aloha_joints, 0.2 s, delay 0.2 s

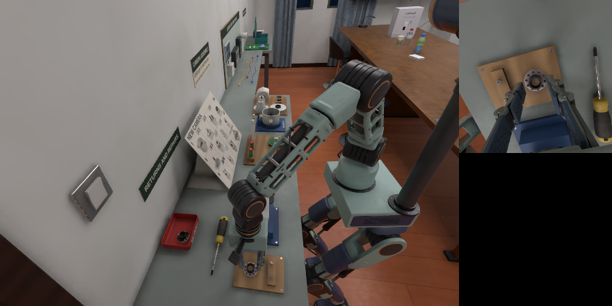R joints -48 31 -15 96 9 54 128, 436 310 52, -1 0 -100, 99 -14 -1, 40. Torso joints 307. Base. Camera 438 657 731, 7 -79 -61, -100 -3 -7
[-0.840, 0.546, -0.254, 1.677, 0.164, 0.951, 2.235, 0.29, 0.307, 0.000, 0.000, 0.000]

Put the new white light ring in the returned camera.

[-0.842, 0.564, -0.252, 1.696, 0.168, 0.906, 2.234, 0.29, 0.307, 0.000, 0.000, 0.000]
